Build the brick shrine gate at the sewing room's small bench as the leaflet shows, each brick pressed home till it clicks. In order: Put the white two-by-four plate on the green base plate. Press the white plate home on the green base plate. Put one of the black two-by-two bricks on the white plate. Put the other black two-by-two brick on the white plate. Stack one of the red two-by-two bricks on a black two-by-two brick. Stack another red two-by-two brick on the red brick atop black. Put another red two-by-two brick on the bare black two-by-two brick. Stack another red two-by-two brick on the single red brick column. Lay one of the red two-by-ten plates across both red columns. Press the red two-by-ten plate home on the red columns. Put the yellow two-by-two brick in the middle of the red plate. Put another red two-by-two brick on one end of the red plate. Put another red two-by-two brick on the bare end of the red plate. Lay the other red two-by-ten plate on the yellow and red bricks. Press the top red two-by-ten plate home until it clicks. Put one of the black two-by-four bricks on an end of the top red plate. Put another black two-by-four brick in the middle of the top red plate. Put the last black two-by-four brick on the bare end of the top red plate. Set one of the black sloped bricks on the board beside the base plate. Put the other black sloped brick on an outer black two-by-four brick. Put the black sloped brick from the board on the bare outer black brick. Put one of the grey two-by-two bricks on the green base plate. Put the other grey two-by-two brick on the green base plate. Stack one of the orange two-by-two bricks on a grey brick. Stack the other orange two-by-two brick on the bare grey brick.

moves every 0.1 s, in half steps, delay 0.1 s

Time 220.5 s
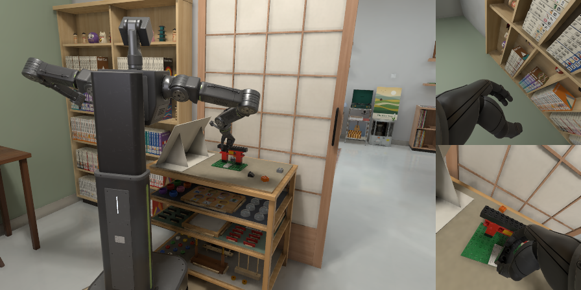C515 R514613651479598500570515570027t512520604i520559605m505559605r492534548l482534544e536536572 L281560706466571562534571438041t513488604i520434605m505434605r492467555l482467550e282508603

R519532457500548500500
R519534457500548500500
R517534459500546500500
R517536459500546498500
R517538457500548498500
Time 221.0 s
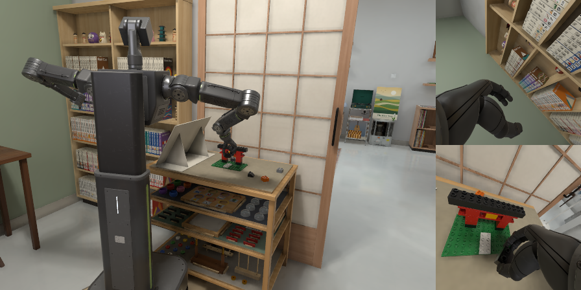C515 R518619643480598508590515541027t512520604i520559605m505559605r492534548l482534544e536538571 L281560706466571562534571438041t513488604i520434605m505434605r492467555l482467550e282508603

R519542457500548500500
R517544457500548500500e498512504
R517546459500546500500e497512508
R516546463500542500500
R512548469498536500500
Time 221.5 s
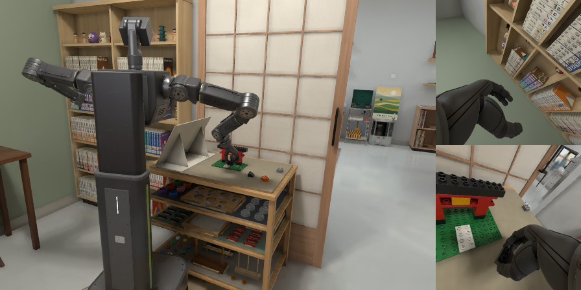C515 R522628634484598514599515507027t512520604i520559605m505559605r492534548l482534544e535541572 L281560706466571562534571438041t513488604i520434605m505434605r492467555l482467550e282508603

R507546478498524500500
R505544488
R502536494500504500500
R500526496
R500516498
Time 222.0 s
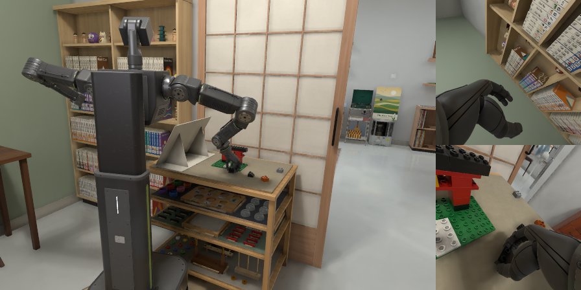C515 R523637631486598516599515493027t512520604i520559605m505559605r492534548l482534544e534546573 L281560706466571562534571438041t513488604i520434605m505434605r492467555l482467550e282508603

Rt500517495i499492498m500491497r500501500l500501499
Rt500506499i500497499m500497499l500501500
Rt500499500i500501500m500501500r500499500l500500501
Ri500501500m500501500r500499500l500499501
Rt501499500i500502500m500502500l500499500
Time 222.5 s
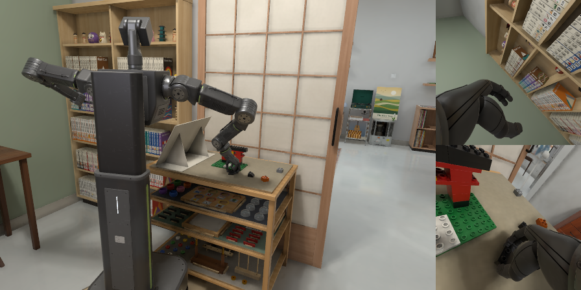C515 R523639631486598516599515493030t512518604i520560605m505560605r492534548l482534544e534547574 L281560706466571562534571438041t513488604i520434605m505434605r492467555l482467550e282508603

Rt500498500i500502500m500502500
Rt500494500i500505500m500505500r500500501l500500501
Rr500499502
Rt500497500r500500504l501499504
hold
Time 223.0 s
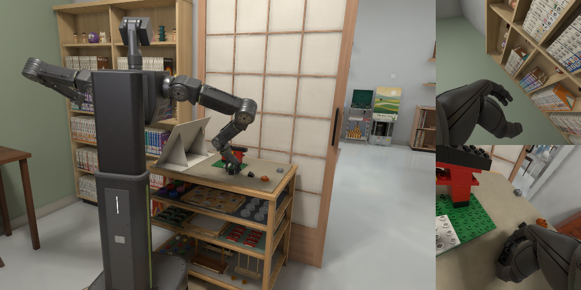C515 R523639631486598516599515493040t512513604i520566605m505566605r492533549l482533545e534547574 L281560706466571562534571438041t513488604i520434605m505434605r492467555l482467550e282508603

R500500498r500500502
R500492498r500500502l500500501
R500480498l500500501
R500462500r500500502l500500501
R500450500l500500501
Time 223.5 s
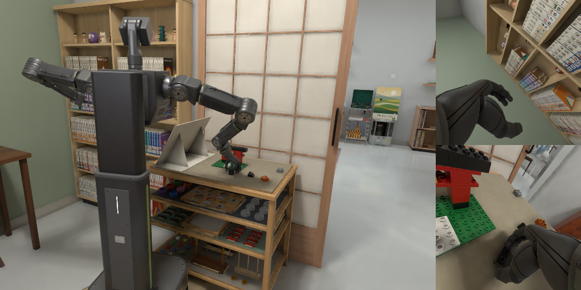C515 R524636631486598516599515493041t512513604i520566605m505566605r492533553l482532548e534545573 L281560706466571562534571438041t513488604i520434605m505434605r492467555l482467550e282508603

R500452498r500500502l500500501
R498464498
R500480498
hold
hold
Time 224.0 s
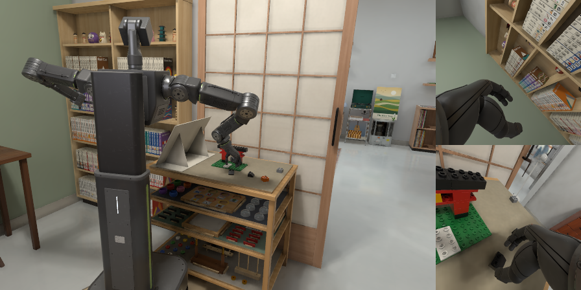C515 R523628631486598516599515493041t512513604i520566605m505566605r492533555l482532549e536540571 L281560706466571562534571438041t513488604i520434605m505434605r492467555l482467550e282508603

hold
R502496498500496498500
R506492496500490498500
R514490495498480498500
R522492493496472498500
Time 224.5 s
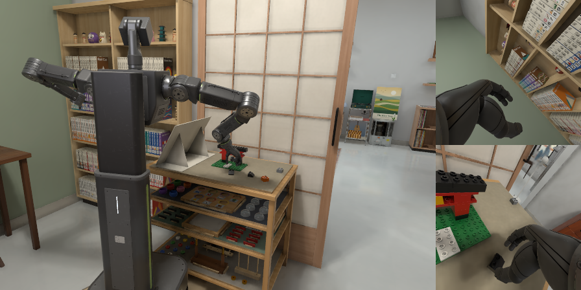C515 R524626630487598515599514498041t512513604i520566605m505566605r492533555l482532549e536538570 L281560706466571562534571438041t513488604i520434605m505434605r492467555l482467550e282508603

R529494492496464496500
R531494492496458494500
R533496492496454494500
R533498492496454494500
R533500490496454494500
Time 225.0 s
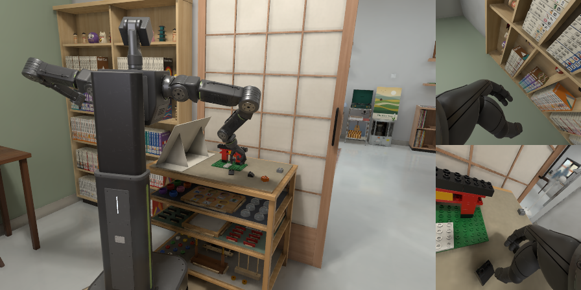C515 R531625629487599507595510528041t512513604i520566605m505566605r492533555l482532549e537531566 L281560706466571562534571438041t513488604i520434605m505434605r492467555l482467550e282508603

R533500490496454494500
R533500490499454492500
R533500490499454492500
R533502488499456492500
R531502490498456494500
